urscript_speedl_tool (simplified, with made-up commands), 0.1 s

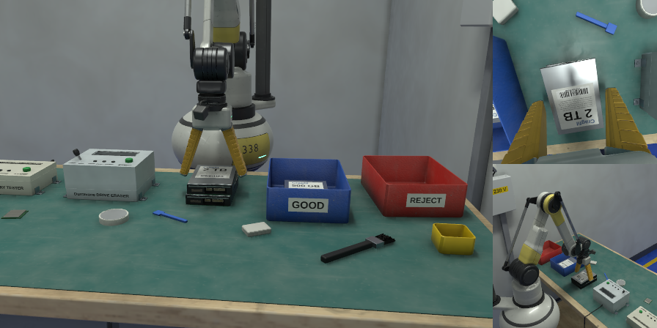R -77 340 1021, 0 100 0, -100 0 5, 111. Camera 1249, 0 29 96, 100 0 0

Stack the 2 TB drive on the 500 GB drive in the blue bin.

speedl(in_tool([0.002, 0.000, 0.051, 0.00, 0.00, 0.00]), a=5)
rq_move(0)
